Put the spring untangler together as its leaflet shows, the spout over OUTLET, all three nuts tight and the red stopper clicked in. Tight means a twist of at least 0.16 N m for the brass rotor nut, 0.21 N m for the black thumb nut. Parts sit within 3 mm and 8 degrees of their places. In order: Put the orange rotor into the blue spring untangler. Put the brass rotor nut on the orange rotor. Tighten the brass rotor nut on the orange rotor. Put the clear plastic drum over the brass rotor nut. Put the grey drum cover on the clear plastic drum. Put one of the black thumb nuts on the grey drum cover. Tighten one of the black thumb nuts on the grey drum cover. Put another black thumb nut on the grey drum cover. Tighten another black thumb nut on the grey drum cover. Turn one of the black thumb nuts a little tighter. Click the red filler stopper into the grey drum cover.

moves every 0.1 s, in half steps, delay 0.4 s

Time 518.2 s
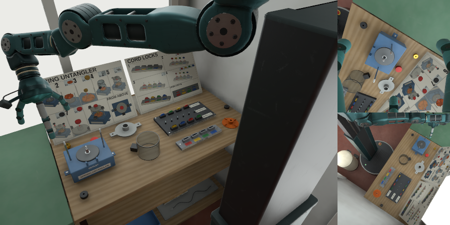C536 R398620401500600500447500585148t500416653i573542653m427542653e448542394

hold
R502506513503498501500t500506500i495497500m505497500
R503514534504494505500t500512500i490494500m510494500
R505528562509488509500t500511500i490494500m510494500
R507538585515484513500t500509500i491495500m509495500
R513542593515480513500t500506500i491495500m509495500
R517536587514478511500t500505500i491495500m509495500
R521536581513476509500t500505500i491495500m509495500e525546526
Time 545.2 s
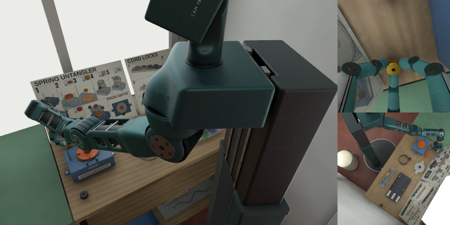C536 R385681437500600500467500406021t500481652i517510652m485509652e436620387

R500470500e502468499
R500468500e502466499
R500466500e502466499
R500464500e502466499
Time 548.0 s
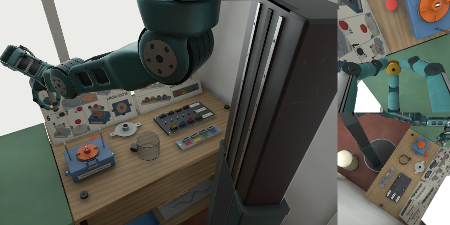C536 R385630437500600500467500406021t500481652i517510652m485509652e436571387

R500466500e500464500
R500468500e502464499
R500472500e502464499
R500482500t500507497i492494496m508494496e502472499
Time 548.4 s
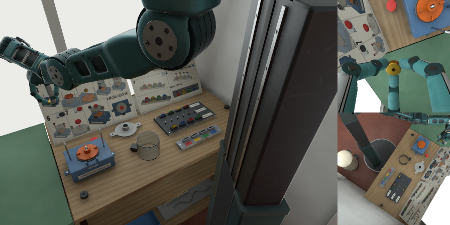C536 R385623437500600500467500406021t500481652i517510652m485509652e436564387

R500492500i492494496m508494496e504484498
Ri492494496m508494496e502494499
Ri492494496m508494496
Ri492494496m508494496
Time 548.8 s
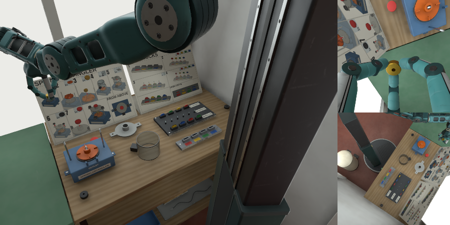C536 R385617437500600500467500406021t500481652i517510652m485509652e436556387

Ri492494496m508494496
R500498500500498500500i492494496m508494496
R506504495500494500500i492494496m508494496
R515516489500486500500i492494496m508494496
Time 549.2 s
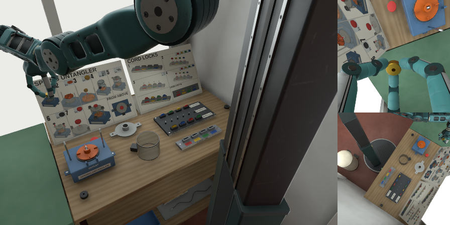C536 R385617437500600500467500406021t500481652i517510652m484509652e436556387

R525530482500478500500i492494496m508494496
R533538476500470500500i492494496m508494496
R538542473500466500500i492494496m508494496
R540544472500464500500i492494496m508494496
R540544472500464500500i492494496m508494496
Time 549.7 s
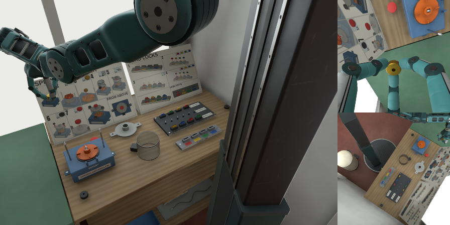C536 R388620435500600500476500403021t500481652i517510652m484509652e440565385

R538544473500464500500i492494496m508494496
R536544474500464500500i492494496m508494496
R538544473500464500500i492494496m508494496
R538544473500466500500i492494496m508494497
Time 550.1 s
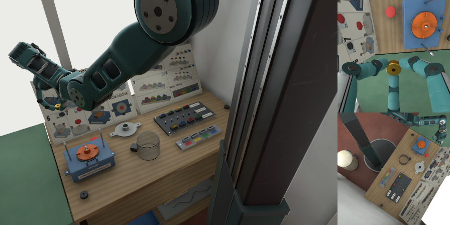C536 R396629430500600500502500400021t500481652i517510652m484509652e452581378

R538544473498466501500i492494496m508494497
R538544473498464501500i492494496m508494496
R538544473500464500500i492494496m508494496
R536544474501466502500i492494496m508494496
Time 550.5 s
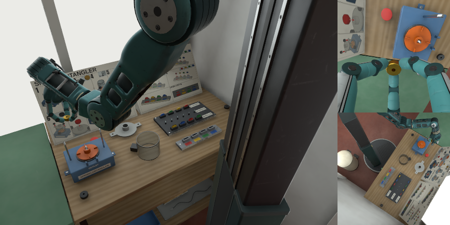C536 R404638424500600500527500404021t500481652i517510652m484509653e463592372

R536546474501466502500i492494496m508494496
R531546476500468500500i492494496m508494496
R525542482500472500500i492494496m508494496
R516534488498482501500i492494496m508494496
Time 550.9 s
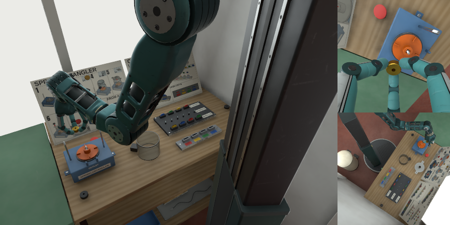C536 R411647418500600500551500414021t500481652i517510652m484509653e475598366

R510524493i492494496m508494496
R503512496i492494496m508494496
R502504499500500500500i492494496m508494495
R500500500i492494496m508494495
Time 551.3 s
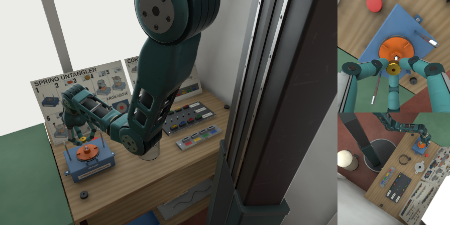C536 R417656414500600500567500426021t500481652i517510652m484509653e482601362

Ri492494496m508494496
Ri492494496m508494496
R499502498i492494496m508494496
R498506496501500497500i492494496m508494496
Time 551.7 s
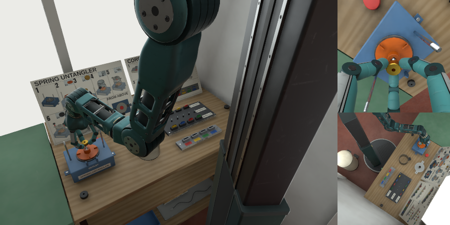C536 R417658414499600500567500426021t500481652i517510652m485509653e483602362

R499510498i492494496m508494496
R499512498i492494496m508494496
R500512500i493494496m508494496
R500512500i493494496m508494496
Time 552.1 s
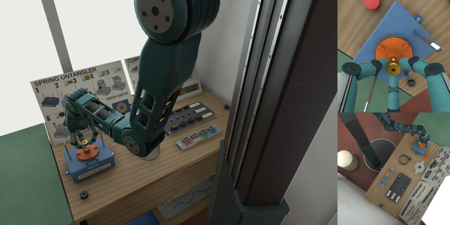C536 R417659414500600500567500426021t500481652i517510652m484509653e483601362

R500510500i492494496m508494496
R500506500i492494496m508494496
Ri492493496m508494496
Ri492493496m508494496
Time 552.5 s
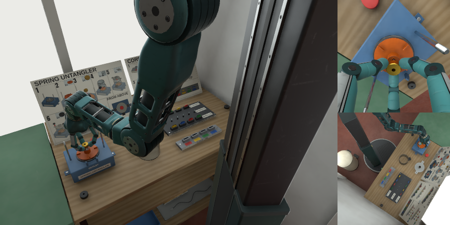C536 R417661413501600500567500426021t500481652i517510652m484509653e482601362

Ri492493496m508494496
Ri492493496m508494496
R500502500t500509496i490492494m510492494
R500502500500504500500t500510495i489491493m511492493
R500502500500520500500i488491494m511492494
R500502500500554500500i489491494m511492494
R499500498500586500500i489491494m511492494
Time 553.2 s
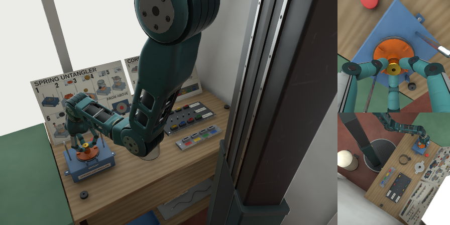C536 R417662414500600500567500426021t500481652i517510652m485509652e482601362

R499500498500604500500t500511495i488491493m512491493
R500502500500610500500t500512494i486490492m514490492
R500500500500610500500t500514494i485489491m515489491
R499500498499610498500t500514493i484488490m516489490
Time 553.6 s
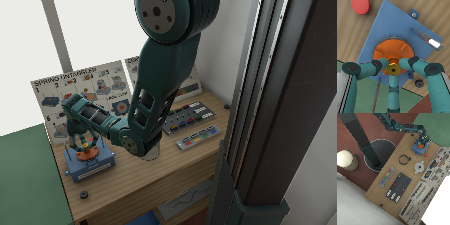C536 R417662414500600500538500407021t500481651i516509652m485509652e479601362

R499500498499608498500i484488490m517488490
R499500498499610498500i484489490m516489490
R499500498500608500500i484489491m516489491
R499500498500610500500i485489491m516489491
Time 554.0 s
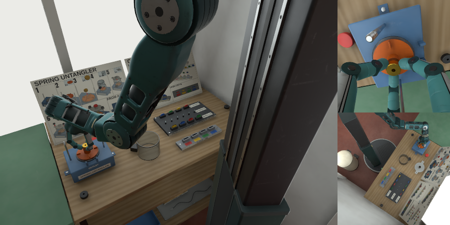C536 R417662414499600499460499408020t500481651i516509651m485509652e468595366

R499500498497608499500i485489491m516488491
R500500500497598499500i485489491m516488490
R501500497499562498500i485489491m516488490
Ri485489491m517488490
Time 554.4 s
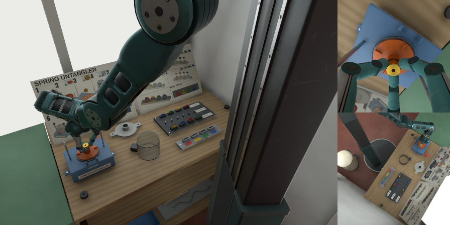C536 R417662414499600500407500464020t500481651i516509651m485509652e455585375

Rt500509496i490492495m511491494
Rt500511496i488491494m513490493
R501498497500500500500t500512494i487490492m515489491
Ri486490492m515489491
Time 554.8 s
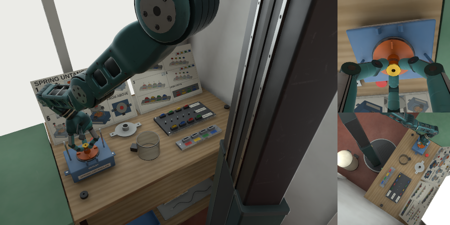C536 R417662414500600500401500510020t500481651i516509651m485509652e449577382

R499500498i486490492m516488491
Ri486490492m516488491
Rt500510496i489492494m513491493
Rt500504499i496497498m505496498
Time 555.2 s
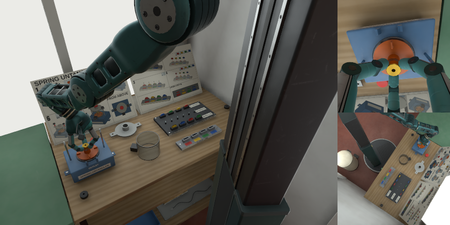C536 R417662414501600500401500511020t500481651i516509651m484509652e449577382

R499500498498496501500t500499500i501500500m499500500
R500500500498486501500
R500500500501472502500t500499500i502501500m499501500
R498500501501436502500t500498500i502501500m498501500
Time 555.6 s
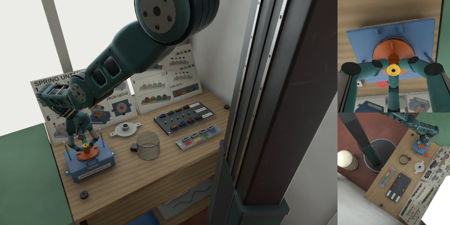C536 R417662414501600500401501511021t500481652i516509652m484509653e449576383

R500500500500400500500t500497500i502501500
R500500500500382500500t500498499
R500500500503380501500
R502500499503378501500t500499500i502501500m497502499
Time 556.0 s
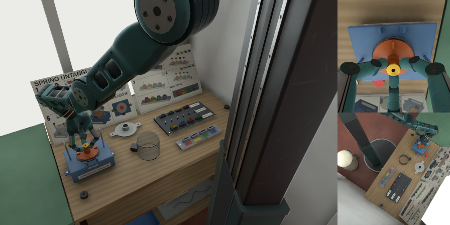C536 R417662414500600499401500487025t500479652i518510652m482510653e452581379

R502500499502376499500t500499501
R502500499500378500500
R500500500501380502500t500499501
R500500500501382502500
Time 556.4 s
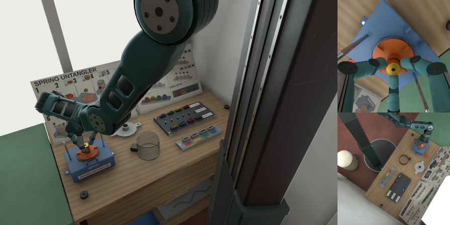C536 R417662414500600499446499416029t500477651i520511652m481511653e464593368

R500500500501390502500
R499498503501420502500
R499498503502462504500
hold
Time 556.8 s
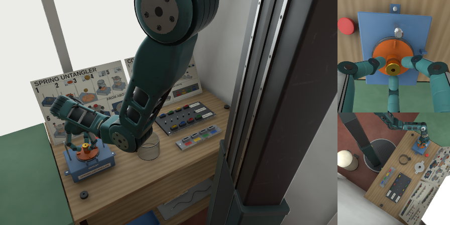C536 R417662413502600499529499404033t500475652i521512652m478513652e478600363

R500502500
hold
Rt500505500i497498500m503498500
hold
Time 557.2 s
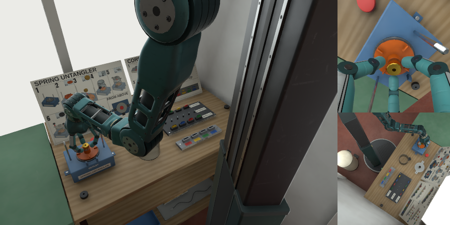C536 R417662414500600501562500421033t500475652i521512652m478513652e482601362

Rt500505500m503498500
R500500500499502498500t500505500i497498500m504498500
Rt500505500i497498500
R499500498500502500500t500500499m504498501
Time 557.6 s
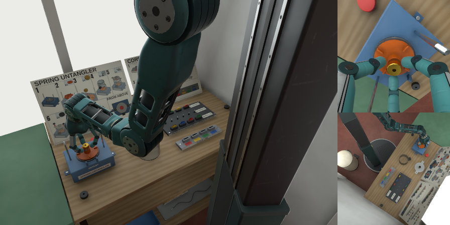C536 R417662414500600501561500421028t500479652i519511652m480512652e482601362

R501500497500508500500t500502499i499499499m501499499
R501502497500518500500t500508497i491495496m508495496
R500502500500544500500t500515494i485491492m514492492
R500500500498580501500t500517492i482489490m517490490
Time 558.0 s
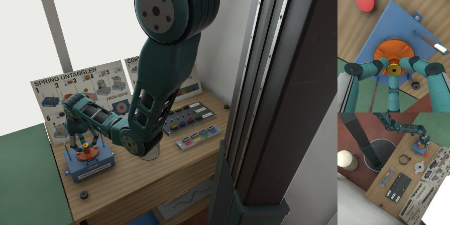C536 R417662414501600500560500420023t500482653i518510653m482510653e481601362

R499500498500606500500
R499500498500618500500i483490490
R499500498500622500500
R499500498499624498500
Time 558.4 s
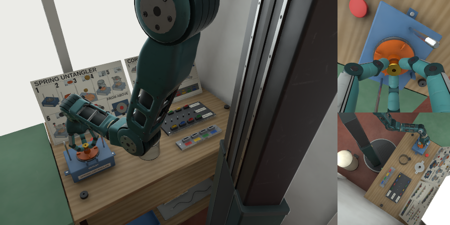C536 R417662414500600499532499405020t500482653i516509652m484509652e478600362

R497500499499624498500
R497500499499624498500
R497500499500622500500
R497500499498622501500
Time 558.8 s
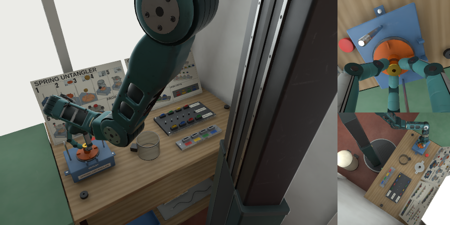C536 R417662414499600500449499414020t500483652i516509652m484509651e466594368

R498498501497602499500
R498498501497554499500
hold
R497498499498502501500
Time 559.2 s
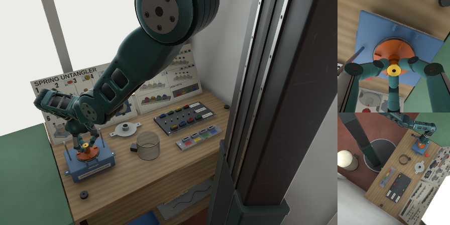C536 R417662414499600501401500486020t500483652i516509651m484509651e453582378

hold
hold
Rt500514493i486491492m514491492
Rt500507497i492495496m508495496
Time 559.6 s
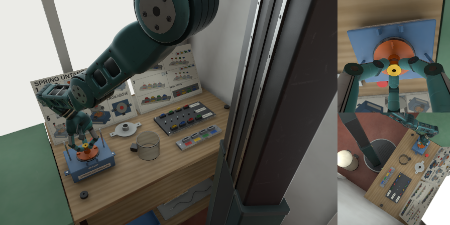C536 R417662414501600500400501510020t500483652i516509652m484509651e449577382

Rt500501500i499499500m501500500
R498500501501494502500t500499500i501500500m499500500
R498500501501482502500t500499500i501501500m499501500
R500500500500456500500t500499499i501501499m498501499
R499502498500418500500t500499499i502501499
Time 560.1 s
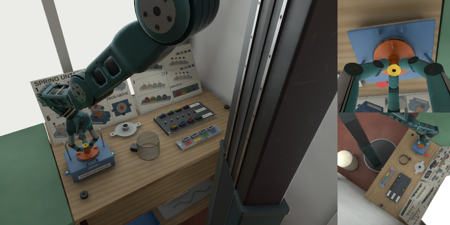C536 R417662414501600500400501510020t500482653i516509652m484509652e449576383

R499502498500390500500t500499499m498501500
R501500497500380500500m500500501
R502500499500380500500i499500500
R502500499502378499500m501500500
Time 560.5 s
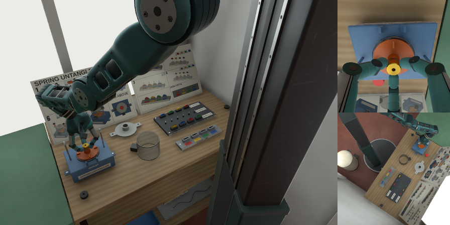C536 R417662414500600500401500487025t500479653i518510652m482510651e453582378

R502500499502378499500
R502502499500378500500t500499500i500500501m499500500
R502502499501382502500
R502500499501386502500
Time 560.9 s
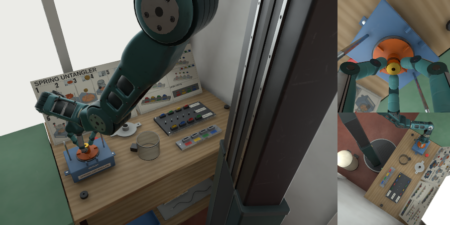C536 R417662414500600499446499416027t500478652i519511651m482511652e466594367

R502500499501402502500
R501500502501440502500i501500500
Rm499501500
hold
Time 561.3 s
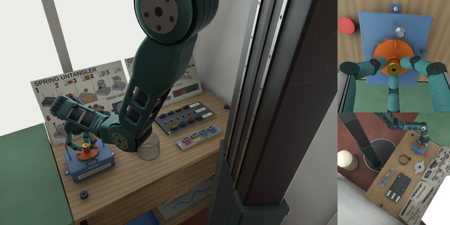C536 R417662414501600500529500404028t500477652i519511652m481511652e479600362

hold
hold
hold
hold
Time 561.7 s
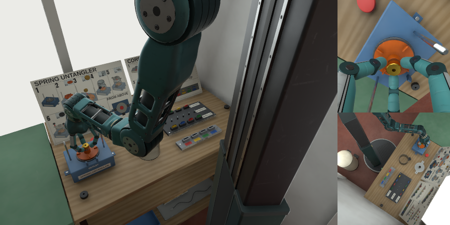C536 R417662414501600501562500421029t500477652i519511652m481511652e482601362

R501502497
hold
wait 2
Rt500504500i496498500m503498500
hold
